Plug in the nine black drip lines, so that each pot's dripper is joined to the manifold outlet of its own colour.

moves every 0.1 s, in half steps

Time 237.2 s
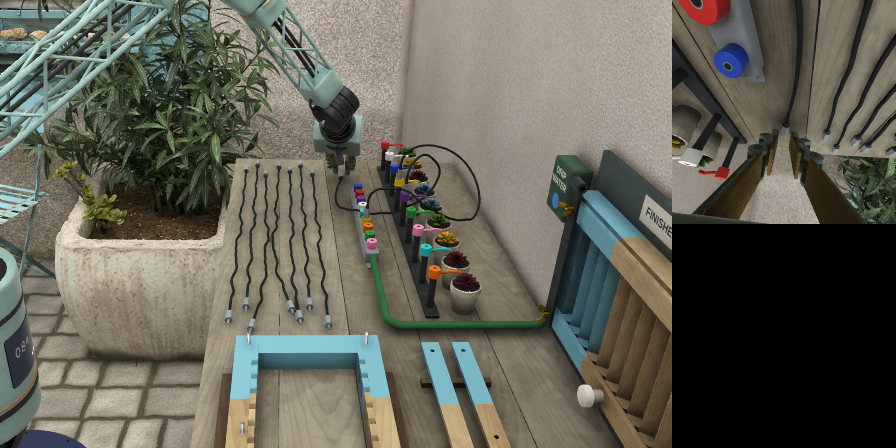C527 R511678690509571570401500513022e431533591

R500518500
R500514500
R500512500
R500510500
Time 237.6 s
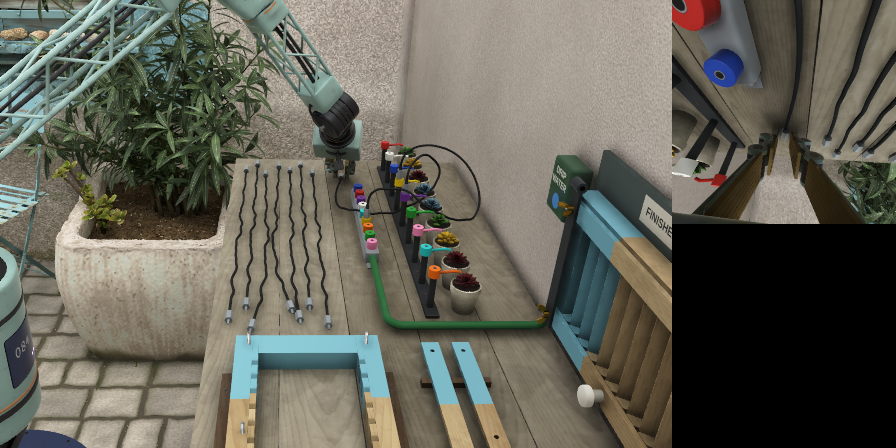C527 R511681690509571570401500513022e433535592

R500508500
hold
R500504500
hold
R500504500500500500490
R500504500500500500490
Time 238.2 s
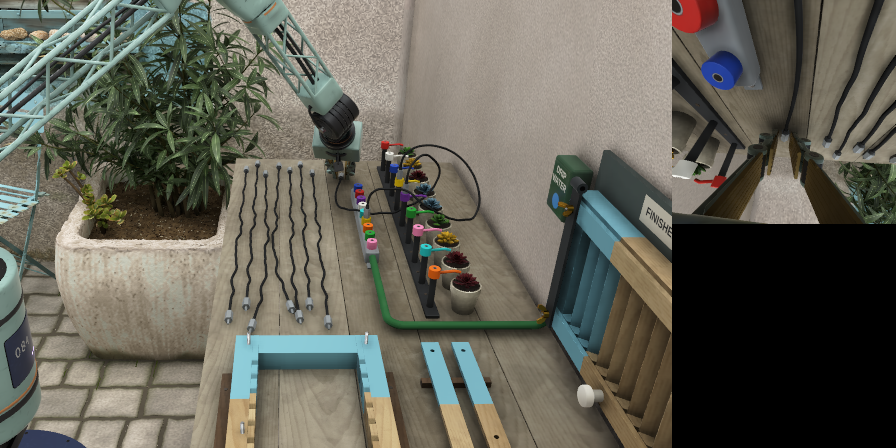C527 R511682690509571570401500513022e433536592

R500504500500500500490
R500502500500500500485
hold
hold
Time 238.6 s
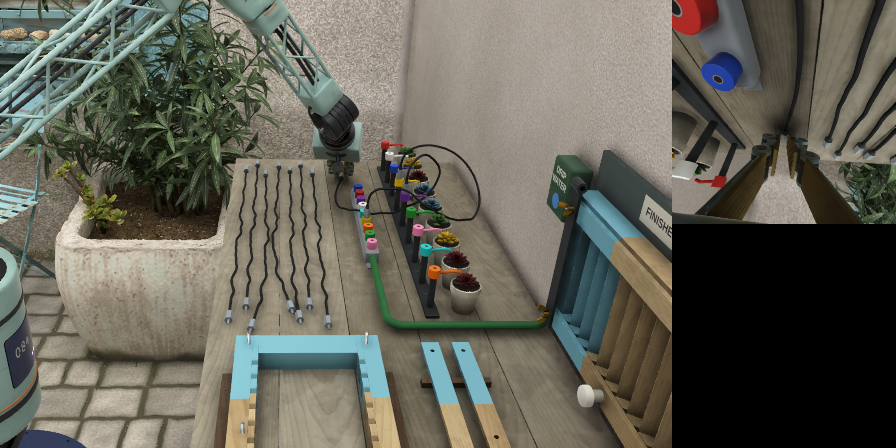C527 R511682690509570570401500513013e433536592

R499502502
hold
hold
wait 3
R500486500500498497500
